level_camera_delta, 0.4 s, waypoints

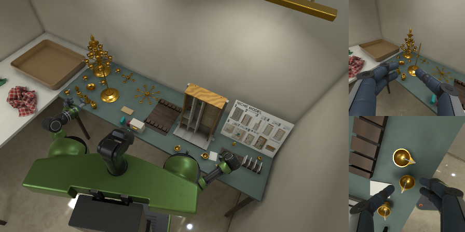R 415 1403 558, 0 100 0, 0 0 -100, 51, tips 0 -35 145, 12 34 146, -12 34 147. L -512 1054 797, -12 35 93, 99 1 13, 34, tips 0 26 145, 12 -25 147, -12 -25 146. Base. Camera 2276, 5 83 56, 100 -6 0

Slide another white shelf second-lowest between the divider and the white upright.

R495501511500504500516t500489500i500511500m500510500 L500500500500500500499t500500500i500500500m500500500 B500500500
